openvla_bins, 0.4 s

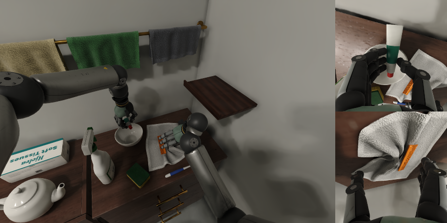R 38 144 706, -31 44 85, -91 13 -39, 126, tips 0 -76 145, 23 74 146, 0 74 147, -23 74 146. L -220 57 752, -6 66 75, 84 -37 40, 21, tips 0 21 145, 23 -18 146, 0 -18 146, -23 -17 147. Base. Head -8 42. Camera 657, 0 -74 -67

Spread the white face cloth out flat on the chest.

128 132 128 129 126 131 255 128 128 128 128 128 128 128 128 128 128 128 128 128 128 128 128 128 128 13 128 128 128 128 128 128 128 128 128 128 128 128 128 128 128 128 128
